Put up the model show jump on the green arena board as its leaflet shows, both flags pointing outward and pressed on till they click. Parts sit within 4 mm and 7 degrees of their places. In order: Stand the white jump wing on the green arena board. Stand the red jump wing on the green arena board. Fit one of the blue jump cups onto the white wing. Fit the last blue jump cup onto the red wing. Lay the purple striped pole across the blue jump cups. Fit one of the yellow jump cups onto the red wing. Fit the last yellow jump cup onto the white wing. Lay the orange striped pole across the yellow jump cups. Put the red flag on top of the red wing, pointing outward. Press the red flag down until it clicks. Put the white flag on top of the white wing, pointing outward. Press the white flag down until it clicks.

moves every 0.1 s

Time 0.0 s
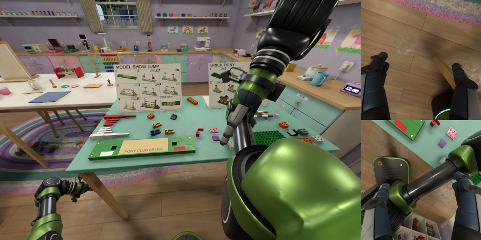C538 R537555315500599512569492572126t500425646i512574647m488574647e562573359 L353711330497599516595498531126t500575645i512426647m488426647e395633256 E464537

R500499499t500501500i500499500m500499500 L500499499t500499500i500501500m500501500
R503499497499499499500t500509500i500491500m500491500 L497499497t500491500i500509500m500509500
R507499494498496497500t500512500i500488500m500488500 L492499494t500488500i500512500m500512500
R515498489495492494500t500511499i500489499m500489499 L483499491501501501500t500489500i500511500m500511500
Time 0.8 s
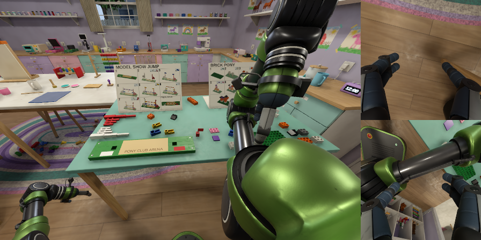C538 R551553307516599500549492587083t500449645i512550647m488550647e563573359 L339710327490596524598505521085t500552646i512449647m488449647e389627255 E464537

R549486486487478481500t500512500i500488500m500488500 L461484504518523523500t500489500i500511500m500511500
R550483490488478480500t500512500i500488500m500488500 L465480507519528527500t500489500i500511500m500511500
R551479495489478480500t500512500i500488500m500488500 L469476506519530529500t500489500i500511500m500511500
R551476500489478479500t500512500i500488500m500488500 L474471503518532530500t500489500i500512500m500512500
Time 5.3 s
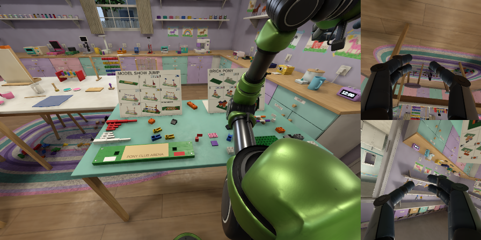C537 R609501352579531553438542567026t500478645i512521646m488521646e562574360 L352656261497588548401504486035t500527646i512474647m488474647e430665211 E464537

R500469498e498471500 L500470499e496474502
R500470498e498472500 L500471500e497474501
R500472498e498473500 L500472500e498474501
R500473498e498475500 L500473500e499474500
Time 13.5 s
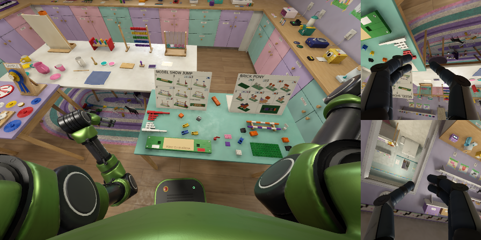C559 R658494273595531501485542590026t500478645i512521646m488521646e623565307 L395649339523588542410504543035t500527646i512474647m488474647e433657251 E498558

B526510450
B519508462
B512505476
hold
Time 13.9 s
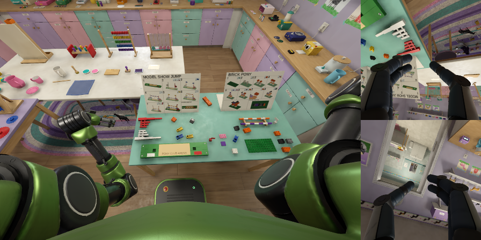C559 R658494273595531501485542590026t500478645i512521646m488521646e624565305 L395649338524588541410504543035t500527646i512474647m488474647e433657253 E498558

hold
hold
hold
hold
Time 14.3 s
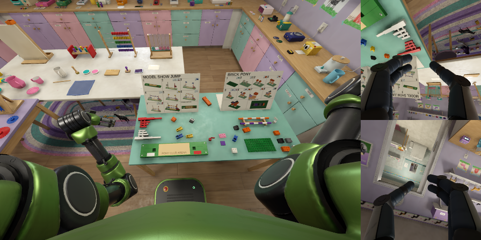C559 R658494273595531501485541590026t500478645i512521646m488521646e624565306 L395649339523588542410504543035t500527646i512474647m488474647e432657255 E498558

hold
hold
hold
hold
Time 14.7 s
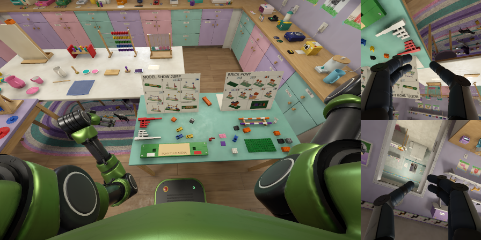C559 R658494274595531501485542590026t500478645i512521646m488521646e624565306 L395649339524588542410504543035t500527646i512474647m488474647e432657254 E498558

hold
hold
hold
hold
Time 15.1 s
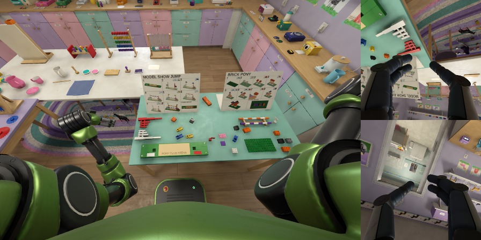C559 R658494274595531501485542590026t500478645i512521646m488521646e624565306 L395649339524588542410504543035t500527646i512474647m488474647e432657254 E498558

hold
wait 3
R500501506499498500500
R501504516498496501500
R502509533496492502500
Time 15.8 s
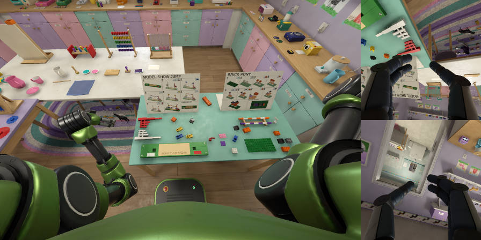C559 R659495276595531503483542589026t500478645i512521646m488521646e623566307 L395649339523588542410504543035t500527646i512474647m488474647e432657254 E498558

R503513547494489503500
R502517560493485503500
R500519567492483504500
R496522570492483504500
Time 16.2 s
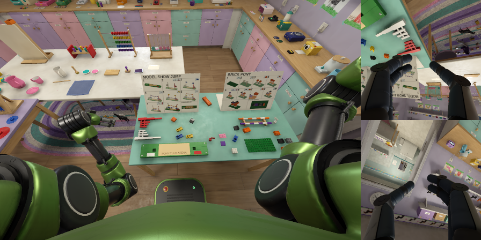C559 R660500296592536515468548581026t500478645i512521646m488521646e615573314 L395649339523588542410504543035t500527646i512474647m488474647e432657254 E498558

R492523571492483504500
R488524570492483503500
R485525569492482503500
R481527567492483503500
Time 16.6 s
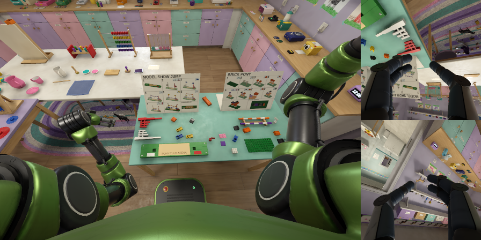C559 R657509321586542529450554568026t500478645i512521646m488521646e604581322 L395649339523588542410504543035t500527646i512474647m488474647e432657254 E498558

R478528566493483503500
R474529564493483503500
R471530563493483503500
R467531561492483503500
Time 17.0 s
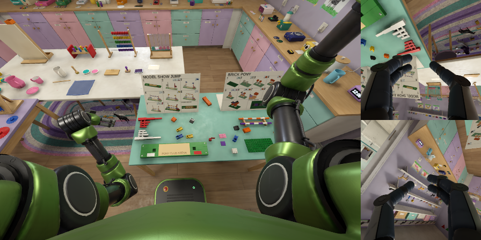C559 R648520345577549542436558551026t500478645i512521646m488521646e592589326 L395649339523588542410504543035t500527646i512474647m488474647e432657254 E498558

R464531559492483503500
R461532556493483503500
R459533554493484502500
R457534551493484502500
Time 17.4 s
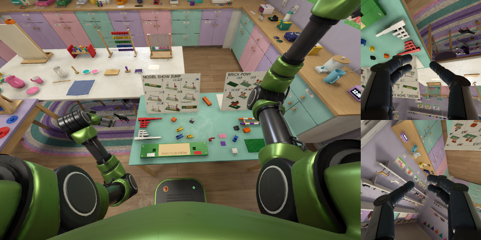C559 R635532366566555551426559531026t500478645i512521646m488521646e581596329 L395649339523588542410504543035t500527646i512474647m488474647e433657254 E498558

R454535549493484502500
R451535546493484503500
R449536544493484503500
R447537541493484503500
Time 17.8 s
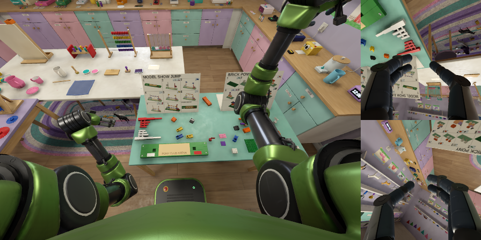C559 R618545384554562557420559511026t500478645i512521646m488521646e569603329 L395649339524588542410504543035t500527646i512474647m488474647e433657254 E498558

R446537537493485502500
R444538534493485502500
R443539532493485502500
R441539529493485502500
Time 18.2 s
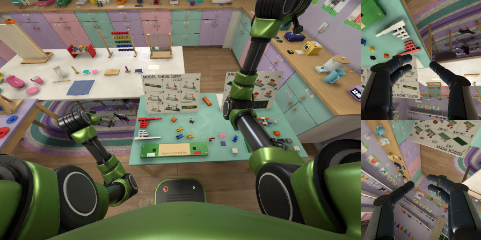C559 R599558397541568560418557491026t500478645i512521646m488521646e558609328 L395649339524588542410504543035t500527646i512474647m488474647e433657254 E498558

R440540525493485502500
R439540522493485502500
R439540519493485503500
R438540515493485503500
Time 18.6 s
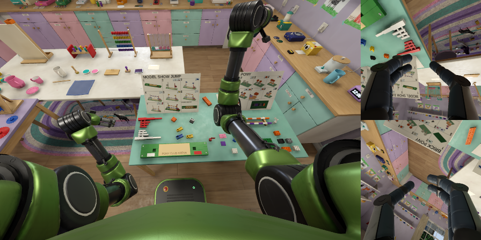C559 R577573406529575560420554472026t500478645i512521646m488521646e549615324 L395649339524588542410504543035t500527646i512474647m488474647e433657254 E498558

R437541512493485502500
R437542508493485502500
R440539506493486502500
R459527503
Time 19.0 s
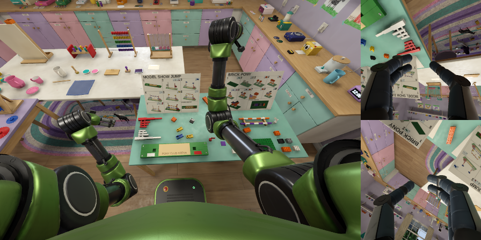C559 R555588410517580557426549453026t500478645i512521646m488521646e540621319 L395649339524588542410504543035t500527646i512474647m488474647e433657254 E498558

R480513500
hold
R501500499500499500500
hold
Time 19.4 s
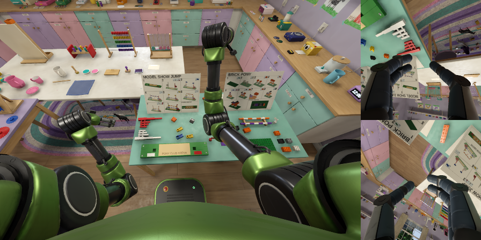C559 R549591411514581556427547450026t500478645i512521646m488521646e538622318 L395649339524588542410504543035t500527646i512474647m488474647e433657254 E498558

R501499499
R497501498499499500500
R479514498497496501500
R458528498495491501500
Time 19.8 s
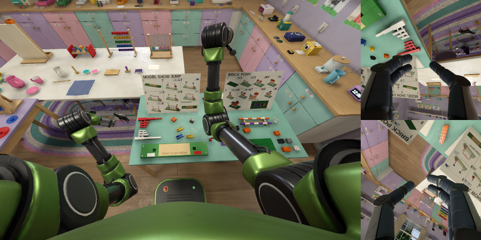C559 R547593411513582555428546448026t500478645i512521646m488521646e538622318 L395649339524588542410504543035t500527646i512474647m488474647e433657254 E498558

R443539496493488501500
R438543492493486501500
R437544489493486502500
R438544486492486502500
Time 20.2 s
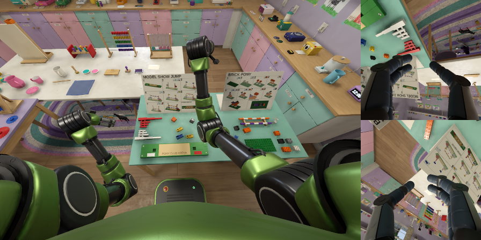C559 R526607409504587550437541434026t500478645i512521646m488521646e531628311 L395649339524588542410504543035t500527646i512474647m488474647e433657254 E498558

R440543483492487502500
R441543479492487501500
R442544476492487501500
R443544473492487501500
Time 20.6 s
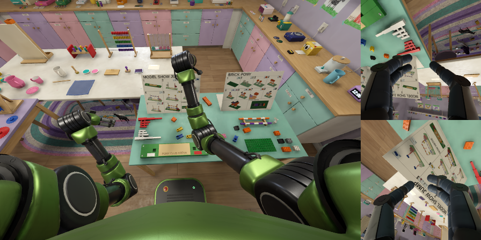C559 R505623402496591541448533421026t500478645i512521646m488521646e525632304 L395649339524588542410504543035t500527646i512474647m488474647e433657254 E498558

R445544470492487501500
R446543467492487501500
R448544464491487501500
R450544462491487500500
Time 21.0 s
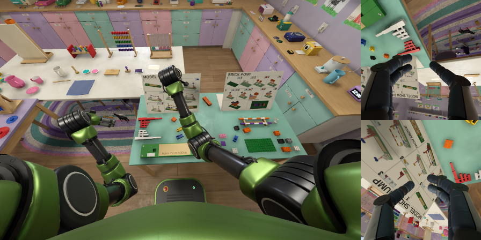C559 R485639391489595530461524411026t500478645i512521646m488521646e521637296 L395649339524588542410504543035t500527646i512474647m488474647e433657254 E498558

R453544459491487500500
R455543456492487500500
R457543453491488500500
R459543451491488500500
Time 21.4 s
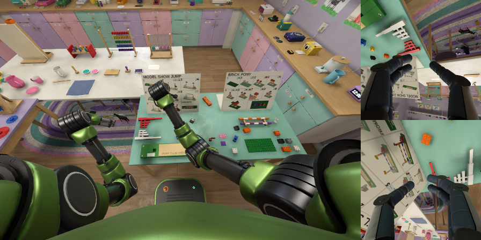C559 R468655376486597518476514404026t500478645i512521646m488521646e519641288 L395649339524588542410504543035t500527646i512474647m488474647e433657254 E498558

R462543449491488500500
R465543447491488499500
R468543445491488499500
R471542444491489499500
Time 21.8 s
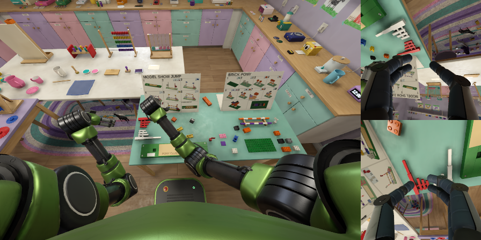C559 R455670358486599505490504401026t500478645i512521646m488521646e518645279 L395649339524588542410504543035t500527646i512474647m488474647e433657254 E498558

R475542444491489499500
R479540448492490498500
R485537458494492499500
R490532469495494499500
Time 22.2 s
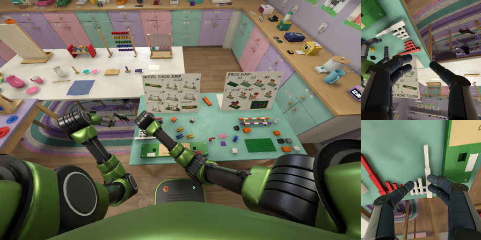C559 R446685340488599494502494400026t500478645i512521646m488521646e519648272 L395649339524588542410504543035t500527646i512474647m488474647e433657254 E498558

R495524482
R498516492
hold
hold
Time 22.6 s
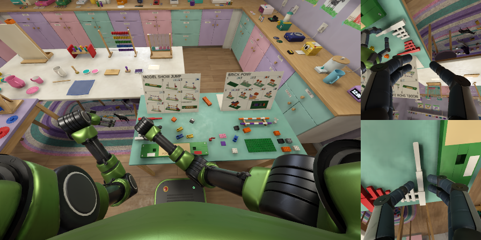C559 R445692335489599491505492400026t500478645i512521646m488521646e520649270 L395649339524588542410504543035t500527646i512474647m488474647e433657254 E498558

hold
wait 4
R502499500
hold
R502500500
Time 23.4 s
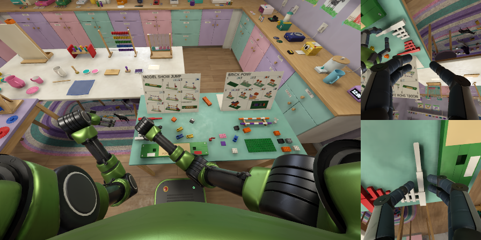C559 R445692336488599491505492400026t500478645i512521646m488521646e520649270 L395649339524588542410504543035t500527646i512474647m488474647e433657254 E498558

hold
hold
R502505499
R503511499
R504517498
